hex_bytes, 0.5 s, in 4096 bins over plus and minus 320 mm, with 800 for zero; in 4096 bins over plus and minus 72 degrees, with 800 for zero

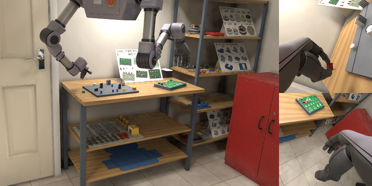R 258 281 1701, -6 98 -21, 50 21 84, 60, tips 15 9 125, 24 84 126, 5 84 125, -14 85 122, -36 84 110. L -399 462 2014, -31 83 46, -23 40 -89, 5, tips 15 -32 124, 22 -61 126, 5 -44 67, -12 -41 59, -27 -39 54. Base. Camera 564, 2 27 96, 100 -6 0

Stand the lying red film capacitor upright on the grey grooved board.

8008008008008008005F680080080080080080080080080080080080080080080087F7827EC9695DAB34FFF800800800800800800800800800800800800800800800800800800
